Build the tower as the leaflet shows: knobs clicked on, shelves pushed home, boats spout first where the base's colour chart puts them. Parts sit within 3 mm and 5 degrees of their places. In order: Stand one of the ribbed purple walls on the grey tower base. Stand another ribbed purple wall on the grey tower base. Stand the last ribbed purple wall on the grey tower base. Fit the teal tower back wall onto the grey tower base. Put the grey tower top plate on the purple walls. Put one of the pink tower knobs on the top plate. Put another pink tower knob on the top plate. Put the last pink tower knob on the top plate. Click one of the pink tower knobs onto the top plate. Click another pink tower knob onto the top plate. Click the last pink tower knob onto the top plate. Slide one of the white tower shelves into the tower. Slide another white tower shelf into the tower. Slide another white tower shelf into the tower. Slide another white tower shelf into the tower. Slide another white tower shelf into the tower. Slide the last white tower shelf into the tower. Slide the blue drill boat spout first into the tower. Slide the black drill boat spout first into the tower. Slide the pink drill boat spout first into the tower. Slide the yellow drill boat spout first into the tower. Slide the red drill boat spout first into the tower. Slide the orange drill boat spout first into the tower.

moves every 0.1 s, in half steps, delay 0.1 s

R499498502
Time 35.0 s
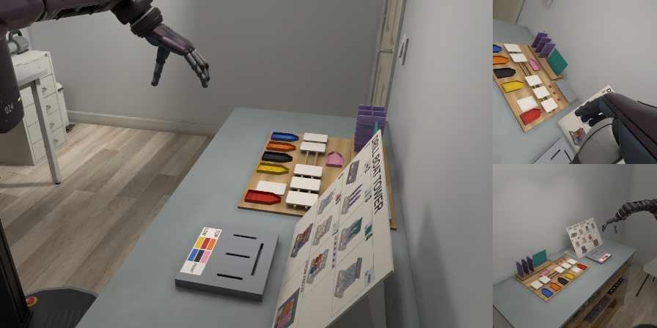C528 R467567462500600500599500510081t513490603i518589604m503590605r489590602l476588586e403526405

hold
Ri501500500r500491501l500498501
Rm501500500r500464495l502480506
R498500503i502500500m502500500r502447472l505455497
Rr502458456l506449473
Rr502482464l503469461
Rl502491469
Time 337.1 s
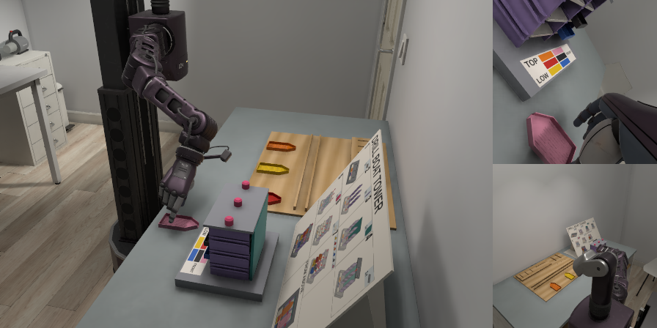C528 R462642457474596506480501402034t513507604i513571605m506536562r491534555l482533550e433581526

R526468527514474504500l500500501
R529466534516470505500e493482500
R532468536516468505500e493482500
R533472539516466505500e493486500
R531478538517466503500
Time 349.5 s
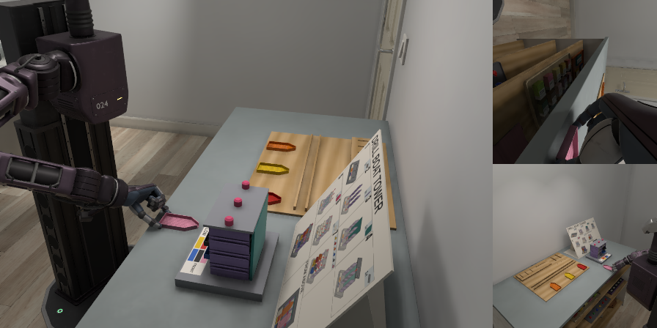C528 R452649458572567482524500597026t512512604i512566605m506536556r492533551l482533546e358589432

hold
R502498501m500501498r500501498l500501498
R502492501
R502486501e498490499
R500480500e498484499
R502474497498500499500r500501499l500501499
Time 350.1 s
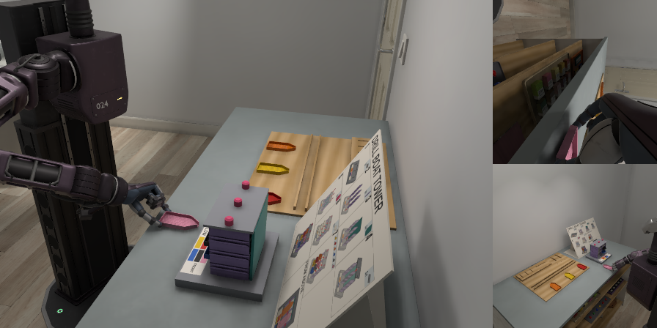C528 R452648458572567482524500597027t512513604i512566605m506537553r492534548l482534544e358589432

R503464483
R506454466499500497500
R510446445
R514442431500498496500
R515448434
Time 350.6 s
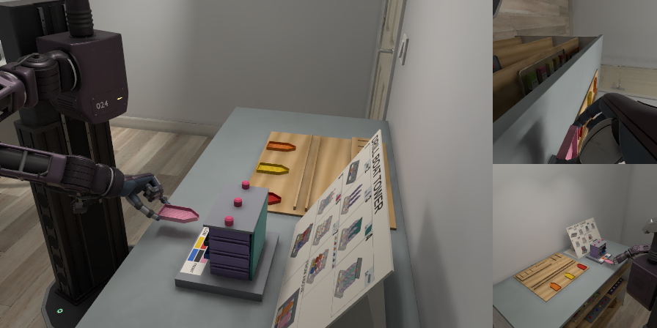C528 R454636449573566482524500597027t512513604i512566605m506537553r492535547l482535543e356585432

R512462446499498497500
R511468451
R512468449499500497500
R519464439499500495500
R523460432499498495500
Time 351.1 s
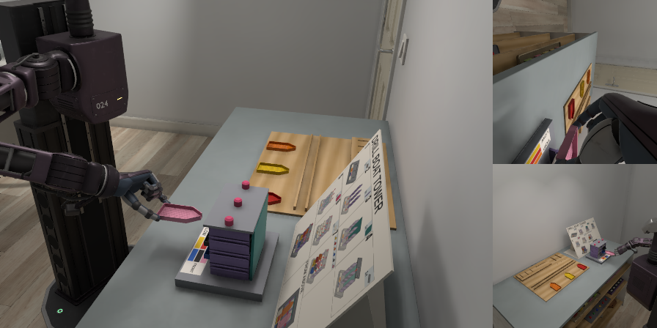C528 R457627434575564483523499597027t512513604i512566605m506537553r492535547l482535543e357584432

R523466439
R519476458499500497500e529494494
R512486480e515494498
Re505496499
hold
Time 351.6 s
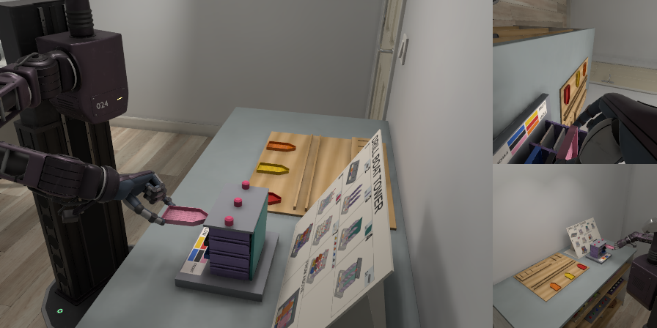C528 R462620422577562484522499598027t512513604i512566605m506537553r492535547l482535543e364583431

hold
R513500498
R527502493502502501500
R543502491
R550500491
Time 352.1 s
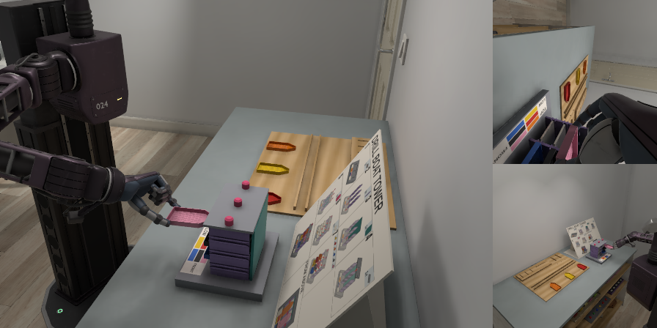C528 R465620421577562484522498597027t512513604i512566605m506537553r492535547l482535543e367583430

R553500490
R553500490e556518504
R547500491501500503500e558520505
R537502492
R529500494
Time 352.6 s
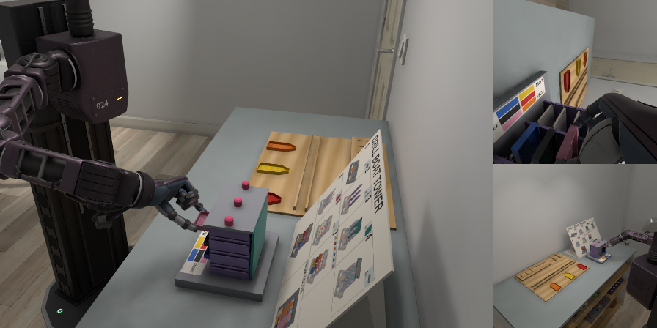C528 R479621418576563484522498597027t512513604i512566605m506537553r492535547l482535543e382587431

R521500496499502502500t500509499i501490499r500501500
R512500500t500503500i500497500
Rt500499500i500501500r500499500
R499498502500500500500t500497500i500503500r500499500
Rt500496500i500504500
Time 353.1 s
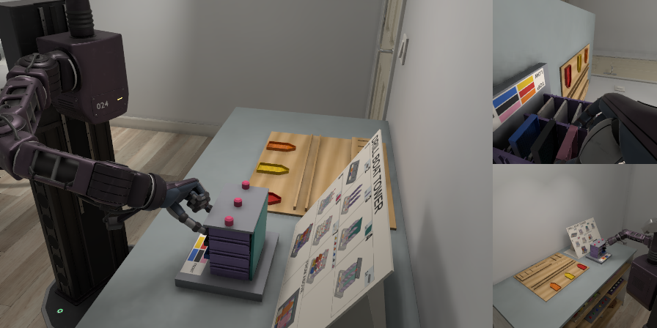C528 R483621417575564484523498597029t512511604i512568606m506537553r492535547l482535543e388587432

hold
Rm500499503r500500502l500499502
Rm500500505r500499505l501499504
Rm500500505r500499504l500499503
Rm500500505
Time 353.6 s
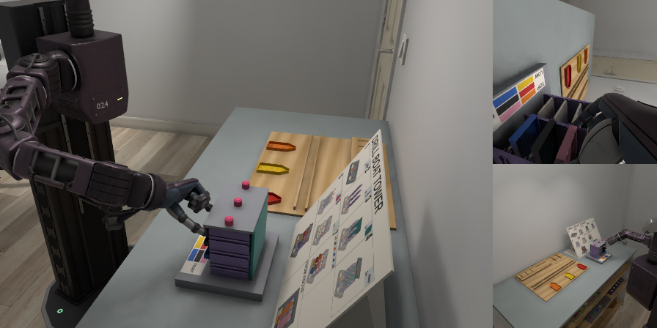C528 R483621417575564484523498597034t512508604i512571606m506537557r492534551l482534545e388587432

Rm500500504r500500502l501499503
Rm500500503
Rm500500502r500500502
R495498504r500500502l500500501
R479496511l500500501
R462494519
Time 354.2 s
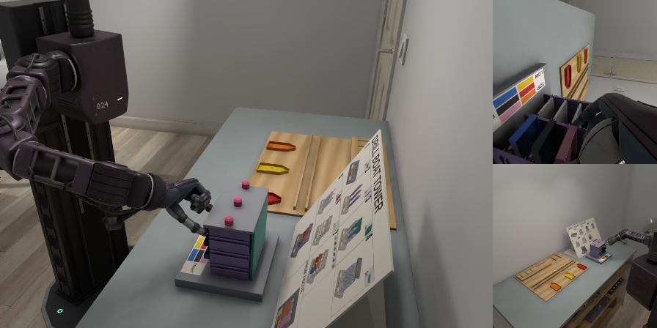C528 R482621417575564484523498597034t512507604i512571606m506537562r492534554l483533549e388587432

R463494541r500500501l500500501
R477500565t500498500i500503500
R496506584
R509510590e489492498
R513510578t501499500
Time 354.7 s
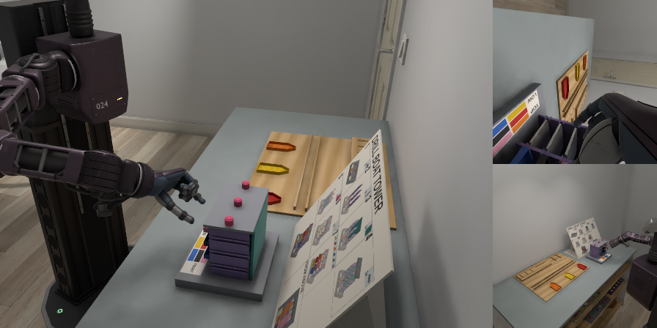C528 R476621429575564483523498597036t512506604i512573606m506537562r492534555l482533550e376587430

R514508562499500502500
R519510565
R528512578
R534516591e538492502
R534516594e549484504
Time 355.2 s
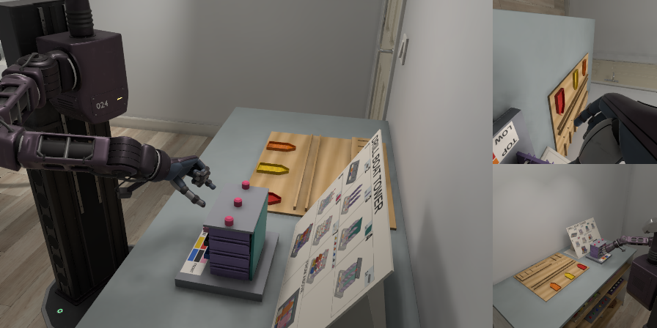C528 R480625448574565483523499597037t513505605i512574606m506537562r492534555l482533550e379585430

R528512580e546478505
R521510565
R521508562501498503500
R524510568
R523508563499500502500
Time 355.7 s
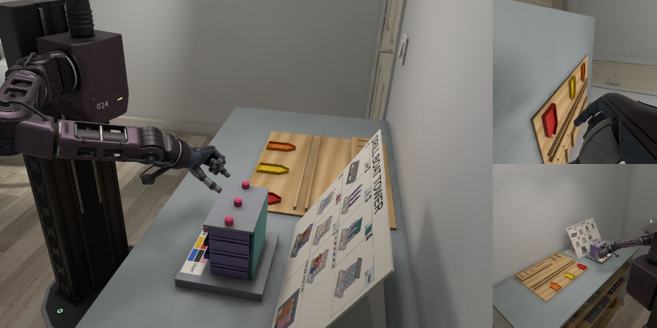C528 R488628467574565484523499597037t513505605i512574606m506537562r492534555l482533550e391580432

R516506554
R511506551500498500500e529500510
R512506549502500501500e512558500
R514508546
R521508565
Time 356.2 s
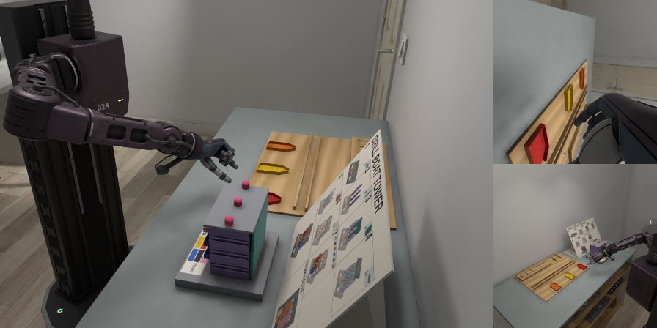C528 R492631482574566484522499598037t513505605i512574606m506537562r492534555l482533550e402577436

R529516590497500501500
R531518596
R530518589
R525516571500500500500
R519514556
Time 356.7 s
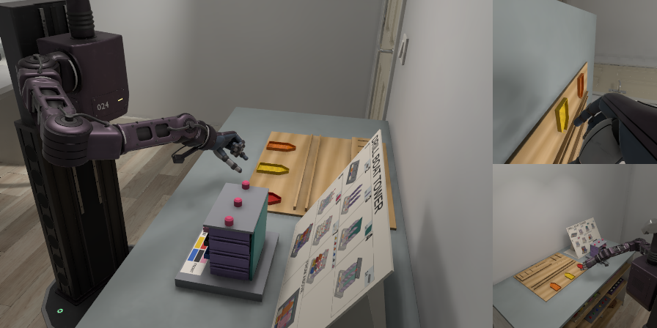C528 R499634502573566483523500597037t513505605i512574606m506537562r492534555l482533550e415592443

R523516558500500500500
R532522571
R531522568499500502500
R525518555
R513510532
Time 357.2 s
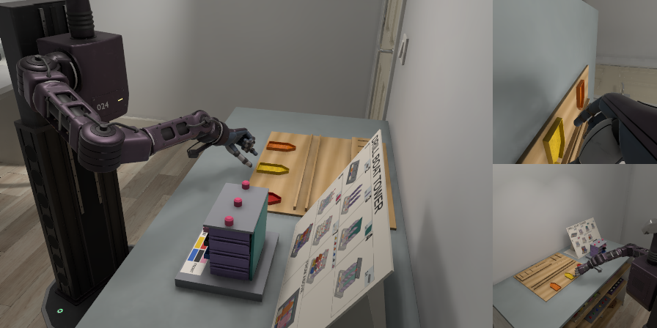C528 R506639518572567483523500597037t513505605i512574606m506537562r492534555l482533550e426601454

hold
hold
hold
hold
R506514501
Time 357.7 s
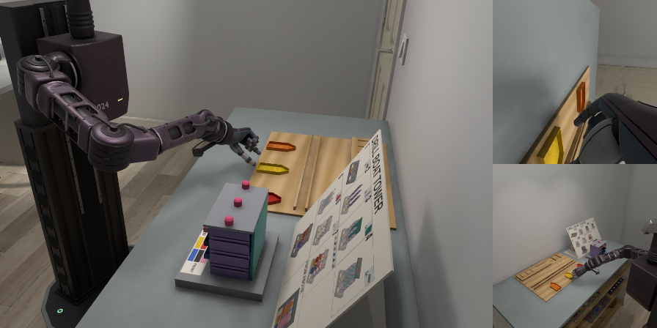C528 R508641522572567483523500597037t513505605i512574606m506537562r492534555l482533550e428602457

R512528500
R513532498
R510526499
R504516500
R502506501
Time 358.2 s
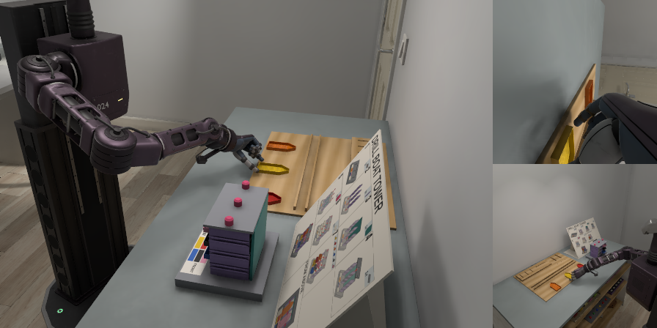C528 R510646522572567483523500597037t513505605i512574606m506537562r492534555l482533550e429605459

hold
Rt500505500i500496500
Ri500491500
Ri500495500
Rt500504500i500496500
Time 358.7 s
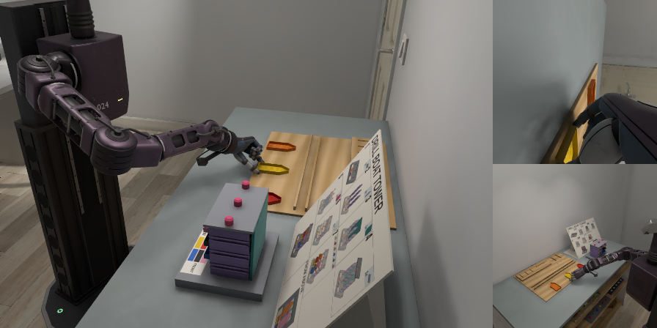C528 R510647521572567483523500597031t512509605i512568606m506537562r492534555l482533550e429605459

Rt500504500i500497500
Rt500499500i500499500
Rt501503500i501495500
Rt500508499i501491498m500500498r500500498l500500498
Rt501513499i502488498m500500497
Ri501489498r500500497l501500498
Rt501514498i501488498m500500497l501501498
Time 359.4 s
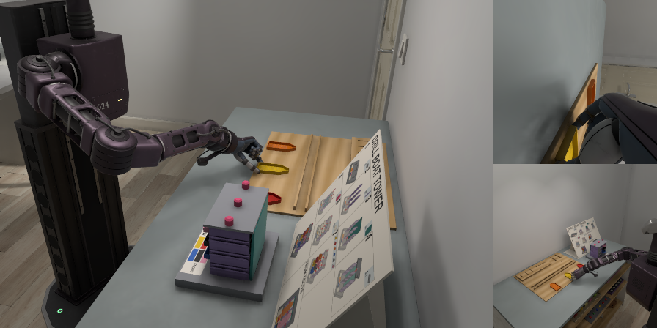C528 R510647521572567483523500597027t513511605i513565605m506537559r492534553l482533548e429605459

Rr500500498
Rm500500497r500500498l500500498
hold
Rm500500497r500500498l500500498
R499496502
R497480498m500500498r500500498l500501498
R491464488
R477460465501500498500
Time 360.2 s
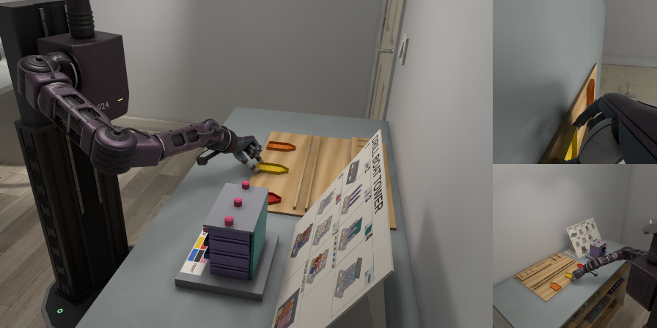C528 R510646521572567483523500597027t513511604i513565605m506537554r492534549l482533544e429604459

R462464439m500501499r499501499l500501499
R453472420499500497500
R448480412
R447488407499498497500
R449494408499498497500r500501499
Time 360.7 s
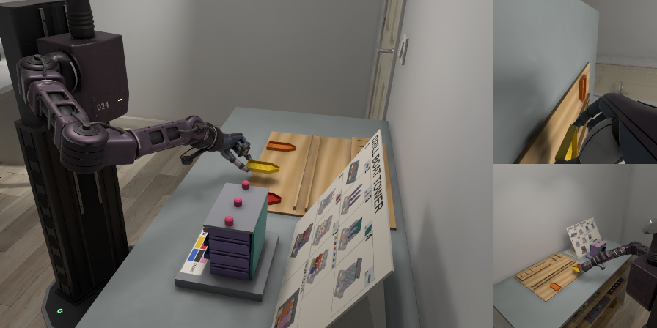C528 R501638505574566483523500597027t513511604i513565605m506538553r491534548l482535543e417596445

R448498412499500497500e427452458
R451500419e432448466
R461500437
R468502448500500500500
R466500451
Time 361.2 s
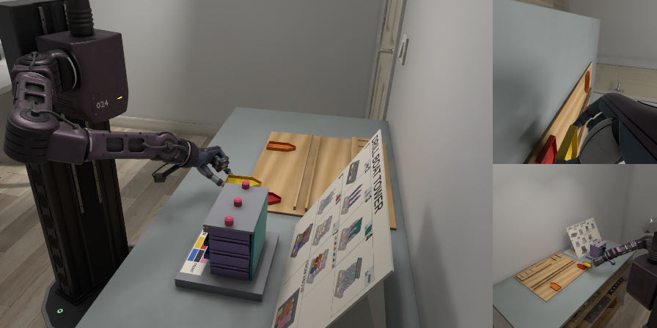C528 R488637482575564484522499598027t513511604i513565605m506538553r491535547l482535543e399585434

R461500446498500499500
R448498431
R441496420499500497500e469410505
R439492416e444456496
R443494421e427496489
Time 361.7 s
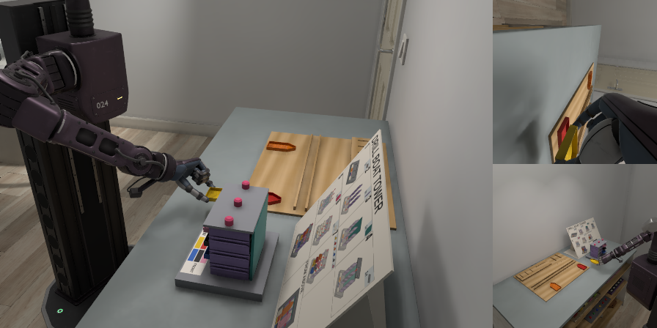C528 R477636466577562483522499598027t513511604i513565605m506538553r491535547l482535543e392565434

R456496433e436512489
R471500447e455512494
R483500447498500499500e472510497
R485502440e480508497
R489502442e488512497
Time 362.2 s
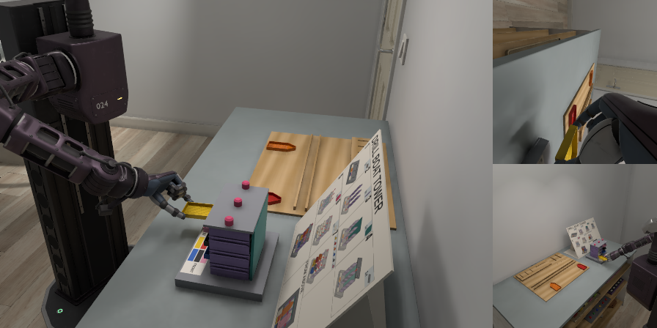C528 R467636448577562484522499598027t513511604i513565605m506538553r491535547l482535543e378566431

R493502454e492514498
R497502475e494510499
Re498506499
R502498501
hold
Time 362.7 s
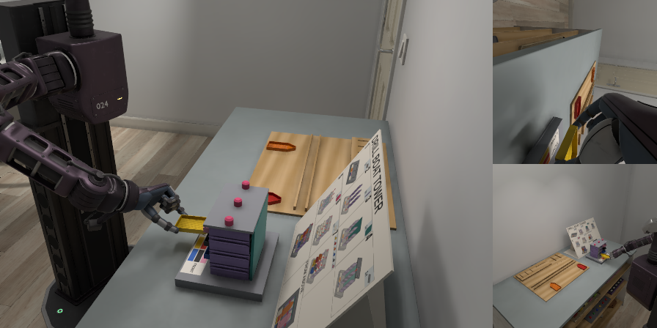C528 R465636438577562484522499598027t513511604i513565605m506538553r491535547l482535543e376569431

R502498501
R513498498499500502500
R526498495501502503500e519508500
R542500493e531516500
R549500488e539520501
R556500489e547518503
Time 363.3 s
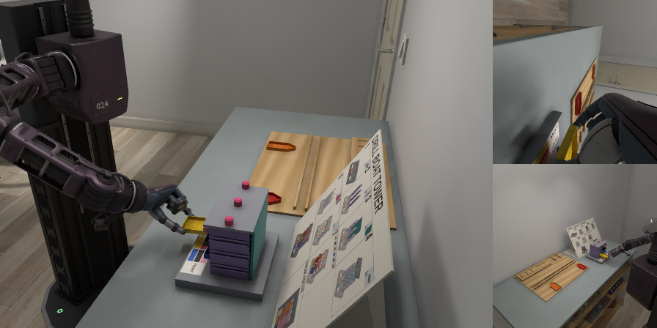C528 R470636436576563483523499597027t513511604i513565605m506538553r491535547l482535543e380570431

R555500491e546518505
R547500491499500502500e536520506
R539500493e532520505
R529500494
R523500497501500503500t501510499i500491499r500501500
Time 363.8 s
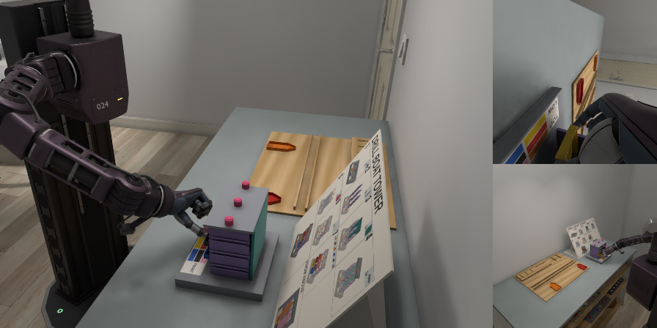C528 R483637433575564483522499597027t513511604i513565605m506538553r491535547l482535543e391575432

Rt500503500i500497500
R503500502t500499500i500501500r500499500
Rt500497500i501503500r500499500
Rt500496500i500503500
Rt500497500
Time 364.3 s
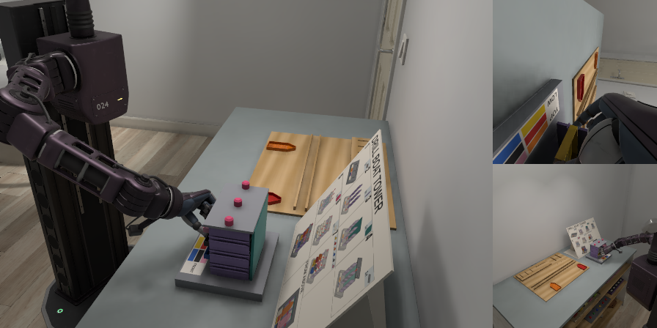C528 R486637433575565484522499597030t513509605i513567605m506538553r492535547l482535543e395576433

Rt500499500i500502500m500499503r500500501l500499502
Rm500499506r500499505l500498504
Rm500499506l500499503
Rt500501500i500501500m500500505
Rm500500504r500500502l500500501
